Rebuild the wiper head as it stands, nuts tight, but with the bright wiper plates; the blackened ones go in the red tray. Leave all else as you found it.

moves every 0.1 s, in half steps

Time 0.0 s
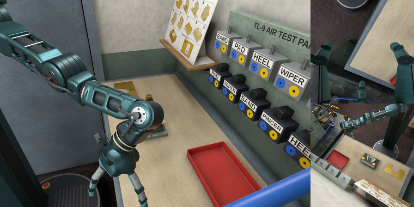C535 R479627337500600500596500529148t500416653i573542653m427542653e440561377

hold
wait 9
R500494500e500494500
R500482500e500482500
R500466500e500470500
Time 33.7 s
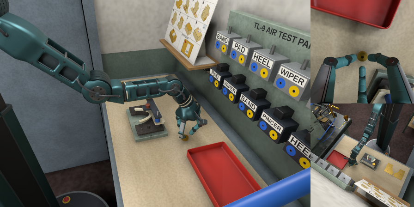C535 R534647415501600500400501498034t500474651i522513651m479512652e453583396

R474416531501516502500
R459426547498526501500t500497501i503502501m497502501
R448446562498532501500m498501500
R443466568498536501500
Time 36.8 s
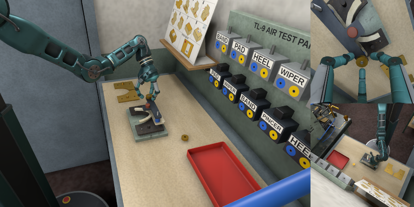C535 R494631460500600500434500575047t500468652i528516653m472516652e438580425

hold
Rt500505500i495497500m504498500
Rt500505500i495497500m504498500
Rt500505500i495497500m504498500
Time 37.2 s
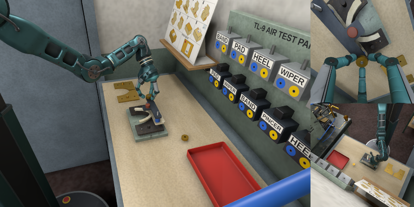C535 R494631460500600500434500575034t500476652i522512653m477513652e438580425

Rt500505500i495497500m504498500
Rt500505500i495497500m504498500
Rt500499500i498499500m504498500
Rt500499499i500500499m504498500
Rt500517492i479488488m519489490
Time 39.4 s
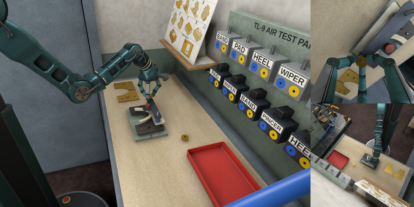C535 R494631460501600500411501455024t500479652i517510652m483510652e431592409

R504498507t500499500i501500500m499500500
R511498504t500498499i500500499m499501499
R518500493t500498500i500500499m499501499
R505502469t500494500i503502498m496502499
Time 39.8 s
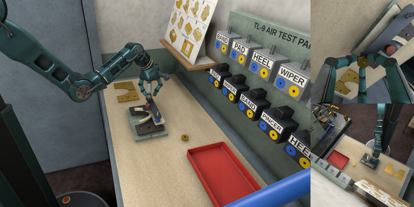C535 R495631460501600501411501455033t500476652i520512653m476514653e432592410

R485502455t500492501i508505499m494503499
R460502487m496503499
R452500536i505503501
R490500565t500500499m499501501
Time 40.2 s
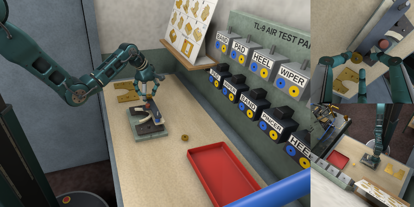C535 R489631461501600501411501455051t500463654i528516652m471517652e428594408

R534504560
R560502511
R558498460
R513502436i492495498
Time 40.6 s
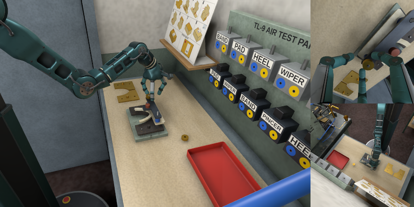C535 R499631461500600500411500455051t500468652i529517653m470518653e435589412

R459502441i497498499
R433502484t500500501
R441498539m505497498
R490500565t500501500i501500500m502499499
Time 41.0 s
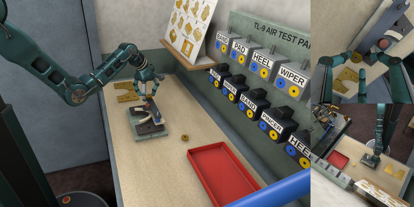C535 R489631461501600501410501455051t500462654i527516652m472516652e428594408

R537504561t500508498
R563500511
R559498459t500501500
R512500434i492495499
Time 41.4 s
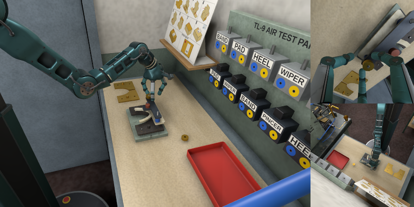C535 R500631461500600500410500456050t500468652i529517652m470518653e435589412

R457500442t500499500i497498500
R432502485i499500500
R439498540m505497499
R490500565m501499500
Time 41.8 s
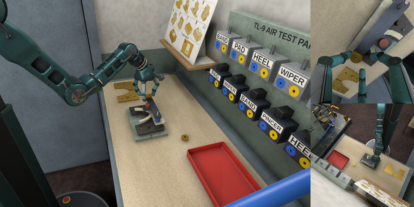C535 R489631461501600501410501456051t500462653i528516652m472516652e428594408

R537504561t500508499
R563500511
R559496459t500501500
R512500434i492495499
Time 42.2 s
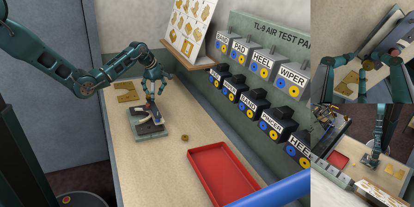C535 R500631460500600500410500456051t500468653i529517653m469518653e435589412

R457500442i497498500
R432502485i499500500
R441498541m505497499
R491500566m502499500
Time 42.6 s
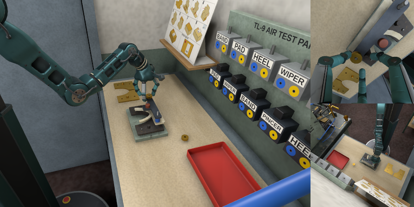C535 R489631461501600500410501456051t500462654i527516653m472516653e428594408

R537504561t500508498
R562500510
R558496460t500501500
R510500435i492496498
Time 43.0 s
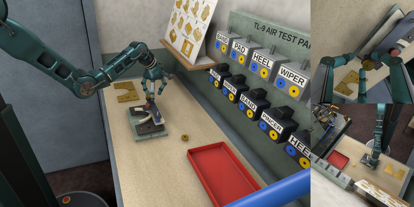C535 R499630461500600500410500456050t500468652i529517653m470517654e435589412

R457500442i498499499
R433502484m505497498
R441498539m504497498
R490500567m501499499
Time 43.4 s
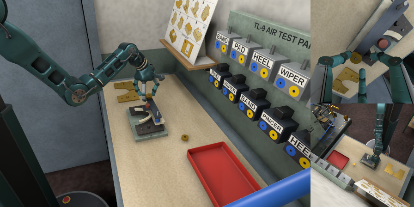C535 R489630460501600500410501456051t500462654i528516652m472516652e428594408

R537504563
R562500510
R558496460
R510500435i492495499
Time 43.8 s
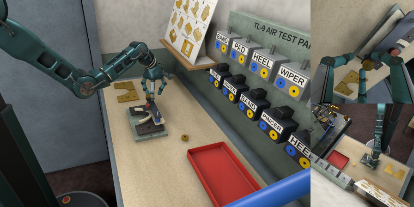C535 R499630461500600500410500456050t500468653i529517652m470517653e435589412

R457500442i497499500
R433502484
R441498539i501500500
R490500567m501499500
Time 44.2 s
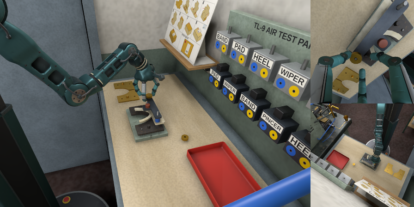C535 R489630460501600500410501456051t500462654i528516652m472516652e428594408

R537504563
R563500511
R559496459
R510500435i492495499
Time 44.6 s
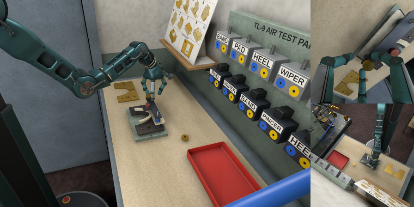C535 R500630461500600500410500456050t500468653i529517652m470518653e435589412

R457500442i497498500
R433502484i499500500
R439498540m505497499
R488500566t500501500m501499500
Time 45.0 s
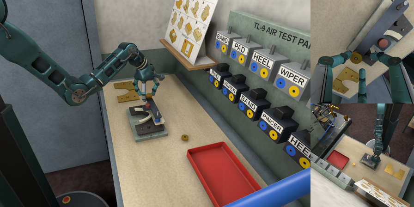C535 R489630461501600501410501456051t500462654i528516653m472516652e428594408

R537504561t500508498
R563500511
R559496459t500501500
R510500435t500499500i492496498
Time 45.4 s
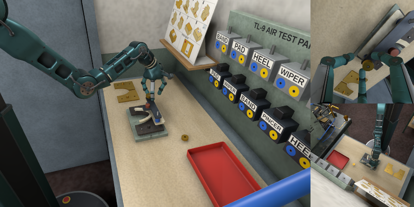C535 R500630460500600500410500456050t500468652i529517653m469518653e435589412

R457500442i497499499
R433502484m506497499
R441498541
R490500567i501500501
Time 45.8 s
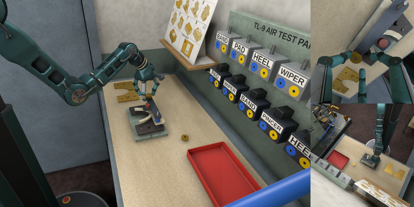C535 R489630461501600500410501456051t500462653i527516652m472516653e428594408

R537504561t500508499
R563500511
R559498459t500501500i495497499
R512500434i492495498
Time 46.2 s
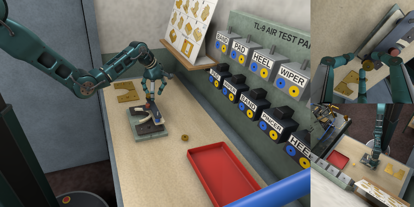C535 R500630460500600500410500456050t500468653i529517653m470518653e435589412

R457500442i497498499
R432500485i499500500
R440498534
R489500539
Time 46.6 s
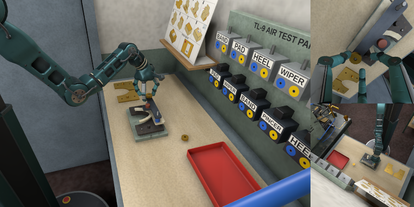C535 R489630459501600500410501456052t500460654i528516653m472516653e428594408

R529502518t500509498
R533500501t500507498
Rt500501500
hold
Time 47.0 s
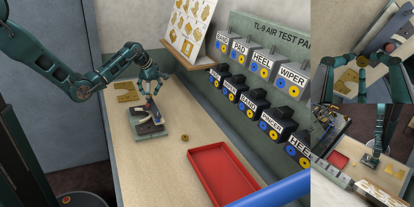C535 R494630460500600500411500455047t500469652i528516653m472516653e431592410

hold
hold
hold
hold
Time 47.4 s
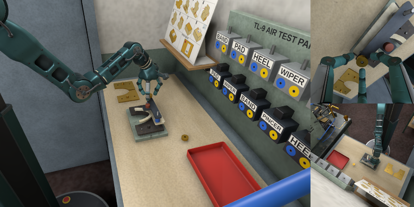C535 R494630461500600500411500455047t500468653i528516653m472516653e431592410

hold
R499500472
R492500454
R471500491
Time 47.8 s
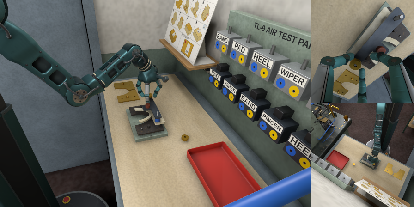C535 R492630455500600500410500455047t500468653i528516653m472516653e430594407

R457498542
R493500568
R536502562t500508498
R560498511t500503499
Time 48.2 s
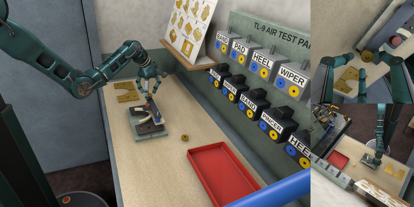C535 R494630466500600499410500456053t500468652i535520654m472516653e432590413

R559496459
R513502436i492496498
R460500442i498499499
R434500486
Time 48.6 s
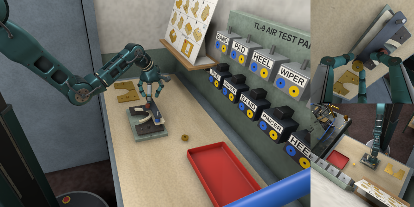C535 R494630455500600500410500455048t500468652i527516652m471517653e431593407

R441498541
R491502566
R537506558
R563500509
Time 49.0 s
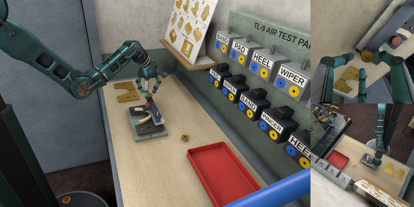C535 R494630466500600499410499455053t500468652i536521654m472516653e432591413

R559498464
R511502464i492495499
R464502486i498499500
R462502499m501499499
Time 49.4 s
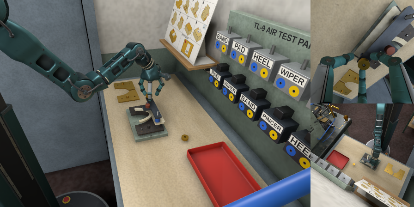C535 R495631460500600500411500455047t500468652i527516652m472516653e432591410

hold
R498500501
hold
hold
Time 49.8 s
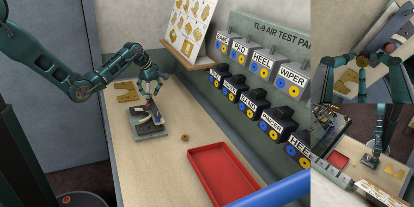C535 R494631460500600500411500455047t500468652i528516652m472516652e431592410

hold
hold
hold
hold
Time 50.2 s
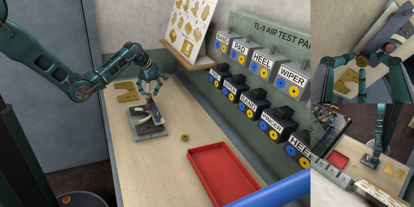C535 R494631460500600500411500455047t500468652i528516652m472516652e431592410

hold
Rt500505500i495497500m504498500
Rt500511500i490494500m509495500
Rt500511500m509495500
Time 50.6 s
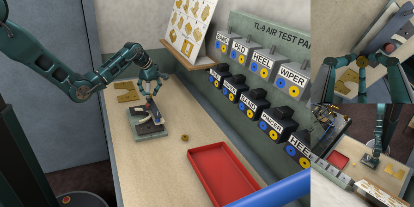C535 R494631460500600500411500455033t500475652i522512653m478513652e431592410

Rt500503499i495497498m504497499
Rt500507497i490494495m510494496
Rt500512495i485491492m514492493
R500496500t500512495m514492493
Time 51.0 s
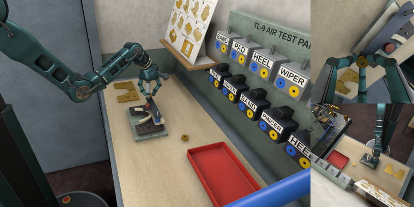C535 R494631460500600500411500455025t500479651i518510651m482511651e431592410

R500492500
R500492500
hold
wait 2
R500498500
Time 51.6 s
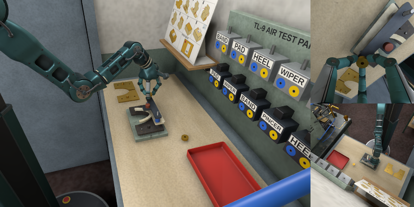C535 R494630460500600500411500455025t500479651i518510651m482511651e432592410

R500494500
R500482500
R500472500
R500464500
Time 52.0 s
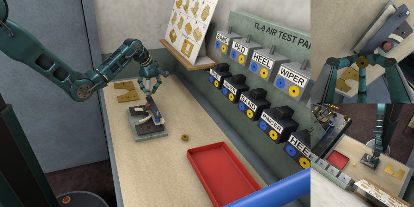C535 R494626461500600500411500455025t500479651i518510651m482511651e432591411

R502462499
R513472494500502500500
R528492489500504500500
R541514486500506500500
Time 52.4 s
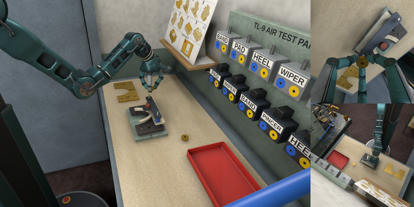C535 R497621459501600500410501457025t500479651i518510651m482511651e435589412

R548530482500506500500
R558544478500508500500
R570552476500510500500
R575556474500512500500
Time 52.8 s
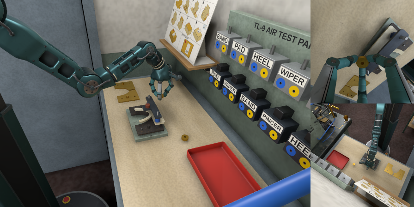C535 R510630455500600500407500462025t500479651i518510651m482511651e441586411

R573554474502512499500
R567550476502510499500
R559544480500508497500
R545532485500506497500
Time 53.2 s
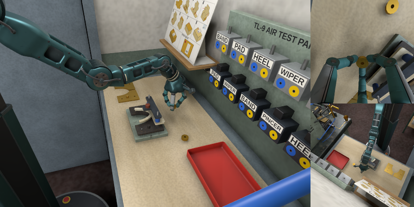C535 R524641450499600500405499469025t500479651i518510651m482511651e451579411

R528520489
R514510495502502499500
R504502499
Ri487491493m513492493
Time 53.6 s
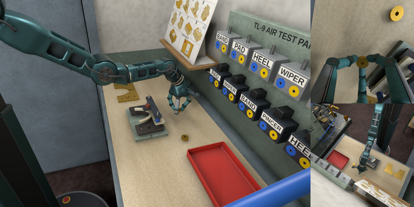C535 R528644449500600500404500471025t500479651i518510651m482511651e455575411

Ri487491493
Ri487491493
R500510500i487491493e500510500
R500526500i487491494e500526500
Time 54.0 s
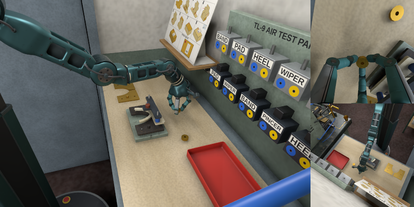C535 R528645449500600501404500471025t500479651i518510651m482510651e455576411

R500540500i487491494e501538502
R500542500i487491493e501542502
R500534500i487491493e500540500
R500518500i487490493e500526500
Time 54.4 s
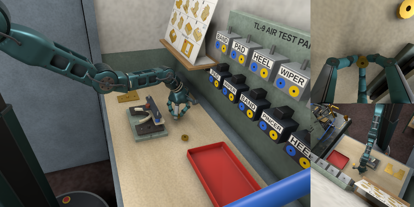C535 R528654449500600500404500471025t500479651i518510652m482510651e455584411

Ri487490493
Ri487490493
Ri487490493
Ri487490493
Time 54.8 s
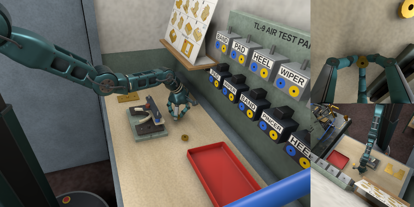C535 R528654449500600500404500471025t500479651i518510652m482510651e455585411

Ri487490493
R500506500i487490493
R500514500497500500500i487490493
R499512498i487490493
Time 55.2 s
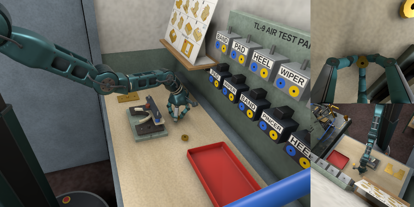C535 R528656449500600499404500471025t500479651i518510652m482510651e455585412

Ri487490493
R500502500i487490493
Ri487490493
Rt500510496i488490494m512492494
Rt500505498i494495497m506496497
Rt500499500i500500501m500500501
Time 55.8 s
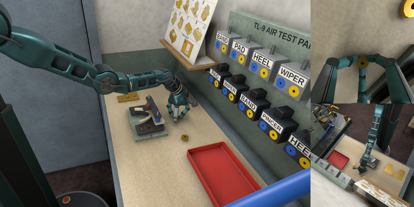C535 R528656449500600499404500471025t500479651i518510652m482511651e455584412

R500500500i501500500m499500500
R500498500t500499500i502501500m499501500
R500488500t500498499m498501499
R500472500t500497500i503502500m497502500
